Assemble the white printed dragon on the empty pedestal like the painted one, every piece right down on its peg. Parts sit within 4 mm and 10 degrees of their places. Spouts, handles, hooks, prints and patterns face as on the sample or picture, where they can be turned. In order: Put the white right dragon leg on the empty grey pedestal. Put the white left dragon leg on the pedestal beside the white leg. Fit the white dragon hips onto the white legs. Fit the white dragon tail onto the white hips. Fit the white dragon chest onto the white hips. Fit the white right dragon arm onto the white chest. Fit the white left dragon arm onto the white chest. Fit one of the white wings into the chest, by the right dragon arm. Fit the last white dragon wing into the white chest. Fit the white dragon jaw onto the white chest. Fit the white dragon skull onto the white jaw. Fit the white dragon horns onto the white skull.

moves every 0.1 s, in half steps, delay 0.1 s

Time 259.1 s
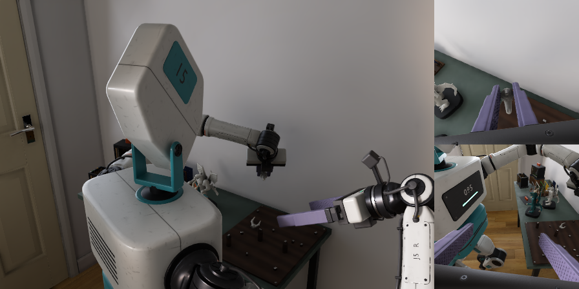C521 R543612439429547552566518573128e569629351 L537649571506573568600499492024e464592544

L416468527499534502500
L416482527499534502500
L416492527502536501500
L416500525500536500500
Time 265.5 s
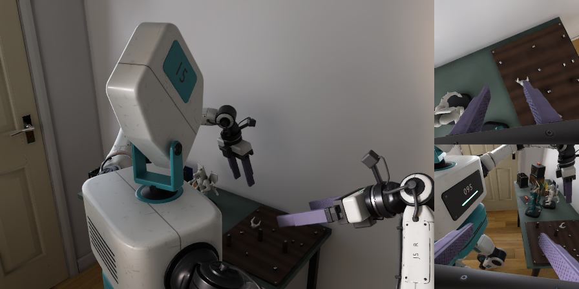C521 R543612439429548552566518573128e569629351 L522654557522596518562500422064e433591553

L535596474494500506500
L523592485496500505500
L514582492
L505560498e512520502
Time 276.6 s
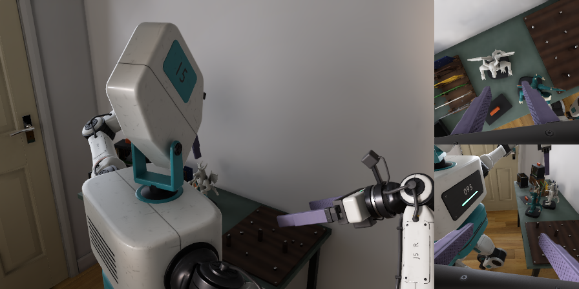C521 R543612439429548552566518573128e569629351 L474632571517598513559500420060e399603549

hold
hold
hold
hold
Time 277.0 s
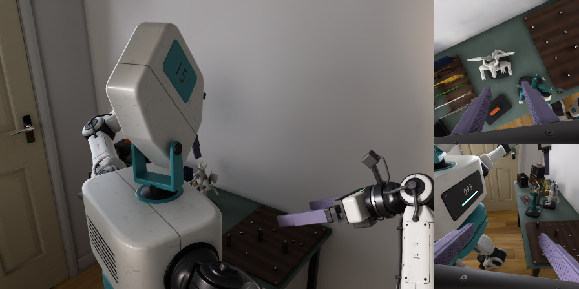C521 R543612439429548552566518573128e569629351 L474632571517598513559500420060e399603549

done
